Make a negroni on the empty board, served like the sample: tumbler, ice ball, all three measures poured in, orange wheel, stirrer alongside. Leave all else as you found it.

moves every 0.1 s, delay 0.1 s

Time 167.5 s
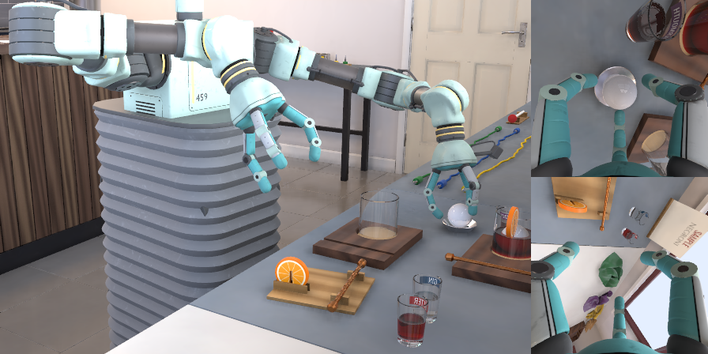C515 R508563503549577459559436451101t500432647i536521647m442533647e409514515 L602611587511593466530464412070t500543647i537479647m463479647e579558676

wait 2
Lt500492500i492504500m507504500
Lt500488500i489506500m511506500
Lt500488500i489506500m511506500
Lt500488500i489506500m511506500
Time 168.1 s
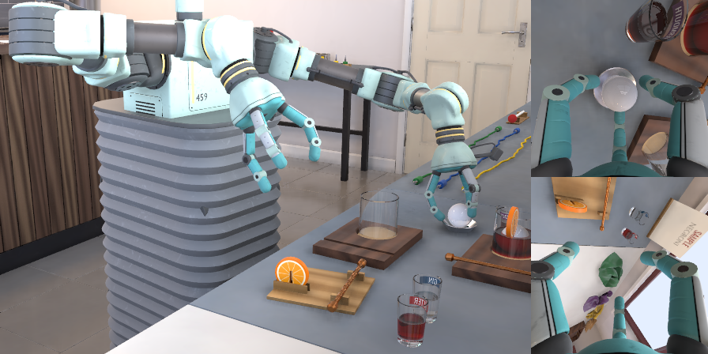C515 R508563503549577459559436451101t500432647i536521647m442533647e409514515 L602611587511593466530464412055t500534647i531482647m469482647e579559675

Lt500499500i497501499m503501499
Lt500497498i493503497m505503497
Lt500493497i489506495m510505496
Lt500491497i488507496m511506496
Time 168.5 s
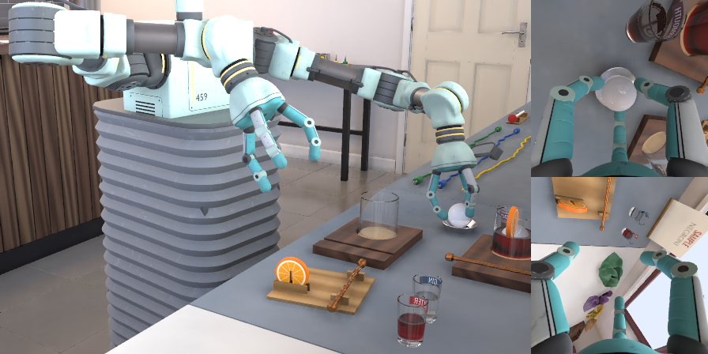C515 R508563503549577459559436451101t500432647i536521647m442533647e409514515 L603611587511593466530464412049t500532647i529484647m471484647e579559675

L498492500
L496479500
L485468496502498500500
L468461489505496501500
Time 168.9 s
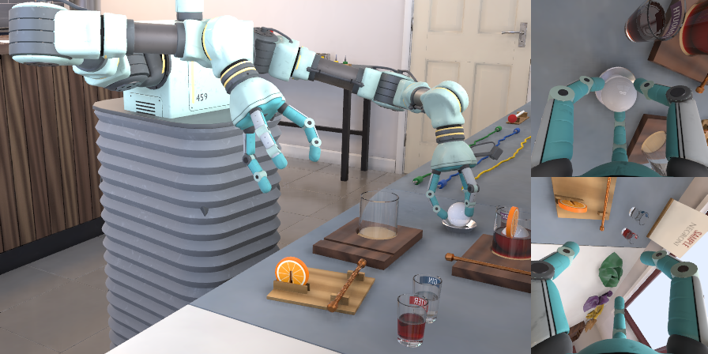C515 R508563503549577459559436451101t500432647i536521647m442533647e409514515 L602610586511593466530464412047t500531646i528484647m472484646e579558675

L450462482508495502500
L439464478509494503500
L434467476510493504500
L432469476510493504500
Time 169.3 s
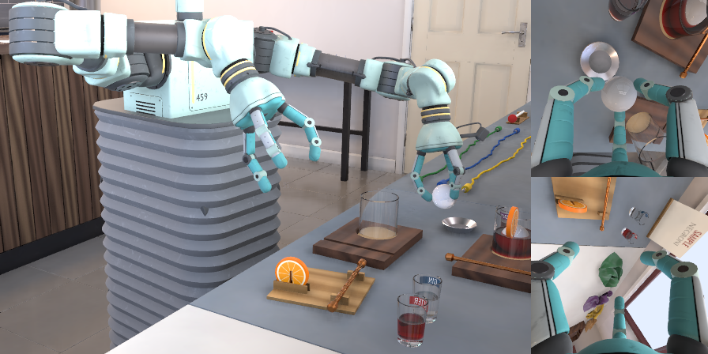C515 R508563503549577459559436451101t500432647i536521647m442533647e409514515 L590598582511596473535470411047t500531646i528484647m472484646e580550668

L432469477510493505500
L432469477510493505500e481477445
L439475480509494504500
L451486484507495503500
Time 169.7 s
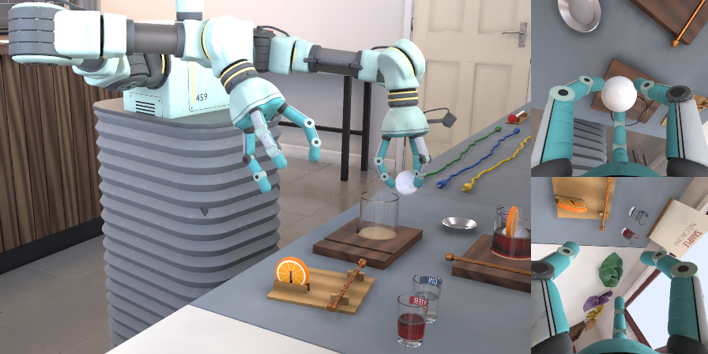C515 R508563503549577459559436451101t500432647i536521647m442533647e409514515 L566588573507599485544484412047t500531646i528484647m472484646e575540648

L467495490505497502500
L483500495502498502500
hold
hold
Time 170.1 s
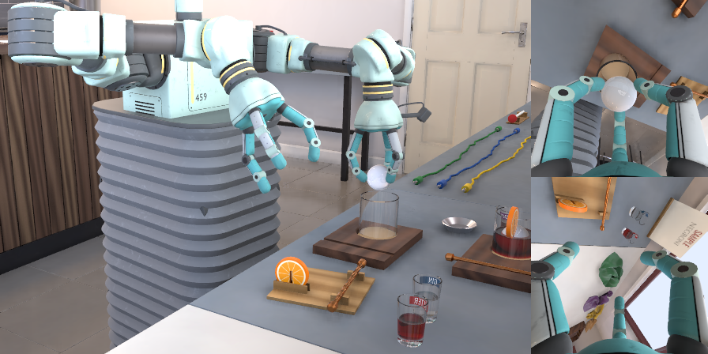C515 R508564502549577459559436451101t500432647i536521647m442533647e409514515 L555586569506599491548489413047t500531646i528484647m472484646e572539641

hold
hold
L502506502
L504514503
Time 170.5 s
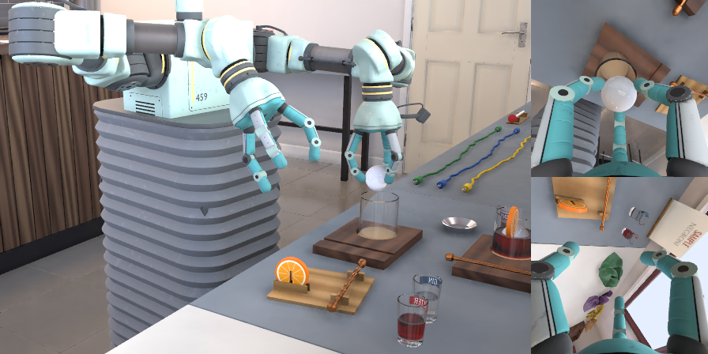C515 R508563503549577459559436451101t500432647i536521647m442533647e409514515 L555586569505599491548489413047t500531646i528484647m472484646e572539641

L504520503
L503520503
L501514502
hold
